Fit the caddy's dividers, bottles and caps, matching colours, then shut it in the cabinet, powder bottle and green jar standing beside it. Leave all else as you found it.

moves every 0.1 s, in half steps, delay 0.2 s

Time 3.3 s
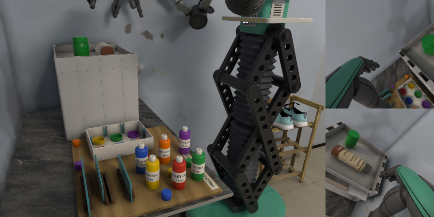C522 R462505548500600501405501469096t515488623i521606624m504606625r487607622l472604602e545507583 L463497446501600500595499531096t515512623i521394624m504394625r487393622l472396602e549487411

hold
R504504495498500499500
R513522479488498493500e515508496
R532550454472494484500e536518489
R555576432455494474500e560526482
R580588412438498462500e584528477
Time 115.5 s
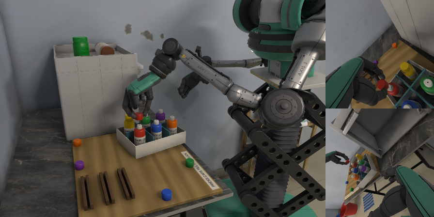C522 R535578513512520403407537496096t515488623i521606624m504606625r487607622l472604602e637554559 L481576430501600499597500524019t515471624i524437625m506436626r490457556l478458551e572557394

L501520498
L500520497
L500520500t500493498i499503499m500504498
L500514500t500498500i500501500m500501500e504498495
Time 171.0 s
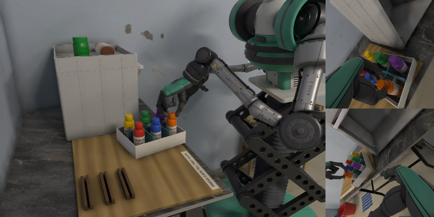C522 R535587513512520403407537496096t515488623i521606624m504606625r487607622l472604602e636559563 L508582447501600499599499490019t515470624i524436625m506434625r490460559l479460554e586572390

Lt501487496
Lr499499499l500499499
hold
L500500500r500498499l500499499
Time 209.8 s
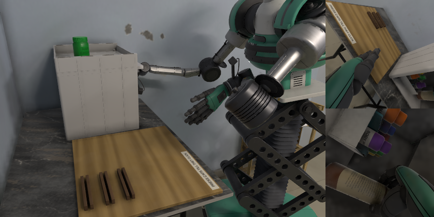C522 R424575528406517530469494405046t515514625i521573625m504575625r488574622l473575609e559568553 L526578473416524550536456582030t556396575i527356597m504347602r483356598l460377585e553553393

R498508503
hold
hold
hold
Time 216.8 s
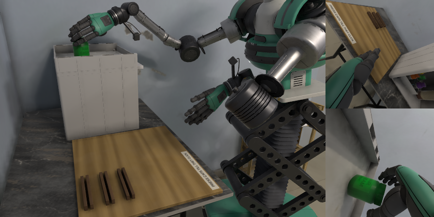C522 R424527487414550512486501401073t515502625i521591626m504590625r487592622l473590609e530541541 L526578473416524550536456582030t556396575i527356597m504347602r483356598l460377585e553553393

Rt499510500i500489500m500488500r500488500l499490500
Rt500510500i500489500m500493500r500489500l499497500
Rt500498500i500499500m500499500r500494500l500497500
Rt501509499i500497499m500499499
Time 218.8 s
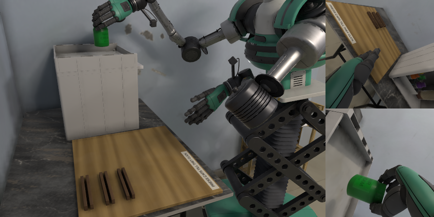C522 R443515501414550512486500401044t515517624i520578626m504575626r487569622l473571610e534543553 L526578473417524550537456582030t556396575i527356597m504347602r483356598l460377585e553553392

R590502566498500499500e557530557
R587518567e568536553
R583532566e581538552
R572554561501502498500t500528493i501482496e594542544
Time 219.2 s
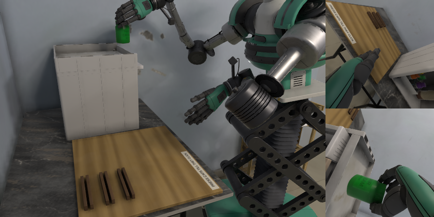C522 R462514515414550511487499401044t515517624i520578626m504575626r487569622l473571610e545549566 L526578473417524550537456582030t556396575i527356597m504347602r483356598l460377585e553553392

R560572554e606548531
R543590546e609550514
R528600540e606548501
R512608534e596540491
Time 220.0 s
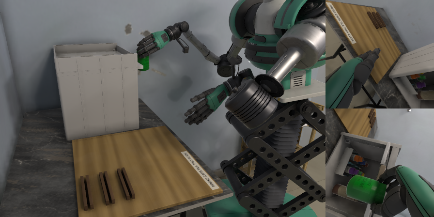C522 R478549534415551512486500401044t513517624i521577625m504575626r487569622l473571610e585567574 L526578473417524550537456582030t556396575i527356597m504347602r483356598l460377585e553553392

R480606520502500501500
R479604519t503528493i499483497m500489496e519510484
R479598519e507510483
R481580516e499506487
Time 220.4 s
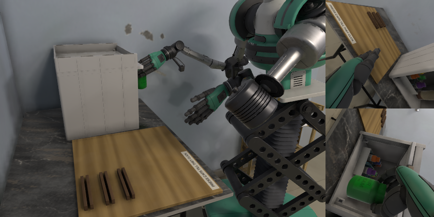C522 R474572539414550512487500401044t513517624i521577625m504575626r487569622l473571610e594569571 L526578473416524550536456582030t556396575i527356597m504347602r483356598l460377585e553553393

R486556512
R494530505
hold
hold
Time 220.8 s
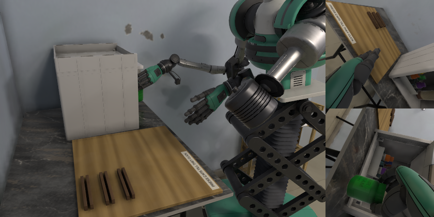C522 R470588542414550512487500401044t514517624i520577626m504575625r487569622l473571610e595571568 L526578473416524550536456582030t556396575i527356597m504347602r483356598l460377585e553553393

hold
hold
hold
R500496500
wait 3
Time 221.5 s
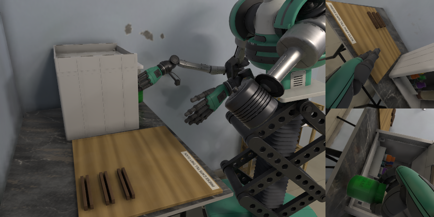C522 R470588542414550512487500401044t514517624i520577626m504575625r487569622l473571610e595571568 L526578473416524550536456582030t556396575i527356597m504347602r483356598l460377585e553553393

R479498492499500502500
R455500484498500503500
R438502477498500503500
R433500473
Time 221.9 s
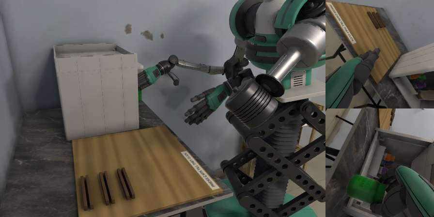C522 R467588541414549512486500401044t514517624i520577626m504575625r487569622l473571610e593571568 L526578473416524550536456582030t556396575i527356597m504347602r483356598l460377585e553553393

R431498472
R433498473e433500470
R436498475
R441500482
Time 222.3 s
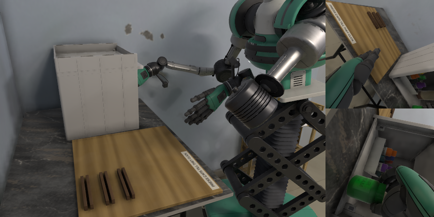C522 R453588535413549511486499401044t514517624i520577626m504575625r487569622l473571610e580571564 L526578473416524550536456582030t556396575i527356597m504347602r483356598l460377585e553553393

R449500492
R460502500
R476508502
R489512502
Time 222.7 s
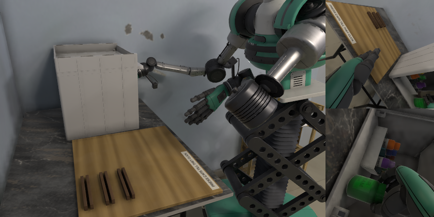C522 R441588532413549511486499401044t514517624i520577626m504575625r487569622l473571610e567570559 L526578473416524550536456582030t556396575i527356597m504347602r483356598l460377585e553553393

R496508502
hold
hold
R500504500t502521496i501487498m501491498
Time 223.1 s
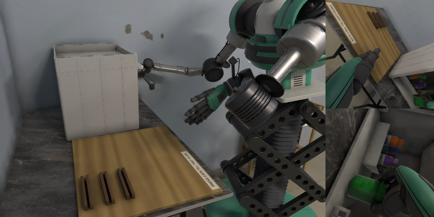C522 R438590532413548511486499401044t514517624i520578626m503575625r487569622l473571610e564569557 L526578473416524550537456582030t556396575i527356597m504347602r483356598l460377585e553553393

Rt501507499i500495499m500497499
Rt500499500i500501500m500501500r500501500l500501500
Rt500499500m500501500r500502500l500502500
Rt500499500i500502500m500502500r500503500l500503500
Rt501499500i500502500m500502500r500503500l500503500
Rt501495500i500505500m500505500r500507500l500507500
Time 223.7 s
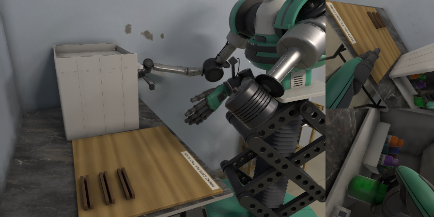C522 R438590532413548511486499401049t513514624i520579626m503577625r487571622l473573610e564569557 L526578473416524550536456582030t556396575i527356597m504347602r483356598l460377585e553553393

Rt502490500i500508500m500508500r500514500l500514500
Rt502492500i500505500r500513500
Rt501497500i500501500l500507499
R503498500t500501500
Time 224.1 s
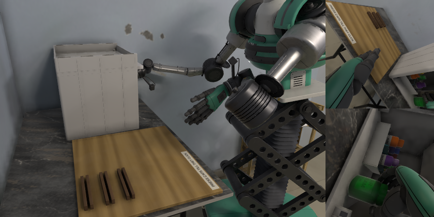C522 R438591532413549511486499401063t514507624i520586626m503584625r487582622l472586610e564569557 L526578473416524550536456582030t556396575i527356597m504347602r483356598l460377585e553553393

R517496497t500502500l500501499
R531496498i501500500m501501500l499503499
R542494501502500501500l499504499
R548494508
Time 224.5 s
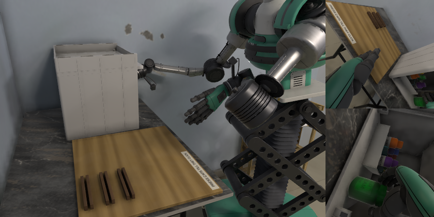C522 R440590532413549511486499401064t515507624i520586626m503586625r487587622l473587610e565569558 L526578473416524550536456582030t556396575i527356597m504347602r483356598l460377585e553553393

R561494518l500502499e560510520
R574496527e572508523
R581496532l500499500e580504527
R579496534
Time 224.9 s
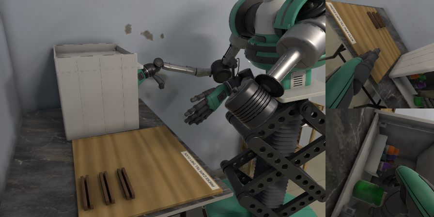C522 R452589535413548512486499401064t515507624i521586626m504586625r487587622l472590609e575572562 L526578473416524550537456582030t556396575i527356597m504347602r483356598l460377585e553553393

R569496528
R552496521
R528498513
hold
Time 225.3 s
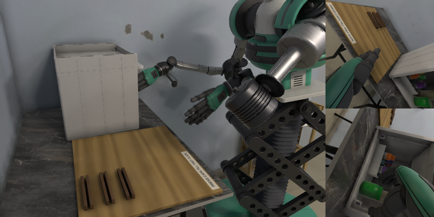C522 R468588541413548511487499401064t515507624i521586626m504586625r487587622l472589609e592571567 L526578473416524550537456582030t556396575i527356597m504347602r483356598l460377585e553553392

hold
hold
hold
hold
hold
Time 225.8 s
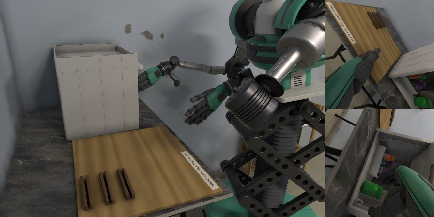C522 R470588542413548511487499401064t515507624i521586626m504586625r487587622l472589609e595571569 L526578473416524550536456582030t556396575i527356597m504347602r483356598l460377585e553553393

R500502500
hold
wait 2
R517504490493504500500t500506500i500495500m500494500r500495500l500493500
R531506481483508500500t500512500i500489500m500489500r500489500l500488500
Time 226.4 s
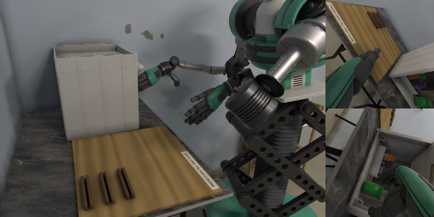C522 R470588542413548511487499401064t515507624i521586626m504586625r487587622l472589609e595571569 L526578473416524550536456582030t556396575i527356597m504347602r483356598l460377585e553553393

R540494472476512499500t500506500i500493500m500492500r500492500l500493500
R539472471470514497500t501507500m500499500r500494500l500497500
R531448471468514496500t501500500i500498500m500498500l500498500e534514461
R521428475465514497500t500503500i500496500m500496500r500497500e520514460
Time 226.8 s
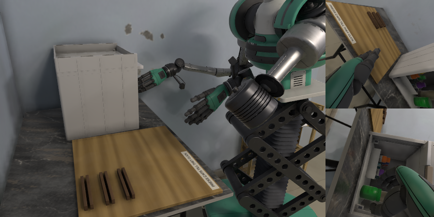C522 R476588538414550510480486403047t515516624i521578626m504577625r487578622l472579609e602572565 L526578473416524550536456582030t556396575i527356597m504347602r483356598l460377585e553553393

R514418478464514498500t500508499i500494499m500496499e506514462
R508412479464512498500t500501500i500498500m500498500e495514464
R503410480464510498500t500505500i500497500m500498500e486516462
R500410483464510501500t500498500i500501500m499500500e479514465
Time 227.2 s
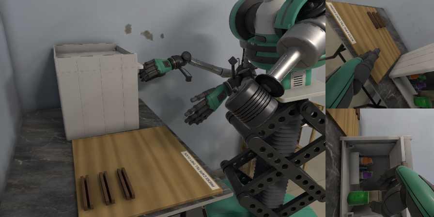C522 R481573532416555506470463412037t515522624i521573625m504574625r487575622l472577609e607575557 L526578473416524550536456582030t556396575i527356597m504347602r483356598l460377585e553553393

R497416483464510501500e479508485
R496420485464510501500m500501500e480504493
R495428486465510504500e484502498
R494438488464508505500e487504491
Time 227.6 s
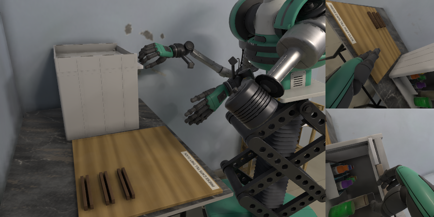C522 R481554528417556497463442428038t515521624i521573625m504574625r487575622l472577609e603578551 L526578473416524550536456582030t556396575i527356597m504347602r483356598l460377585e553553393

R494452488464506508500e494504488
R494462488463506510500e503502490
R496476489464506511500e511500498
R497488490464504511500e520496507
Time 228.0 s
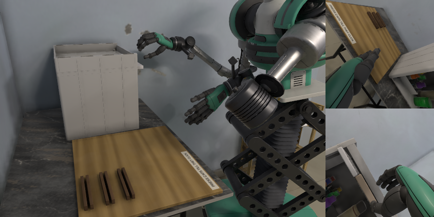C522 R479542525414550488462423448039t515520624i521574625m504574625r487575622l472577609e600578549 L526578473416524550536456582030t556396575i527356597m504347602r483356598l460377585e553553393

R499506492465502514500e526492522
R499516492467500515500
R499520492472500514500
R498528499480502510500e491422660
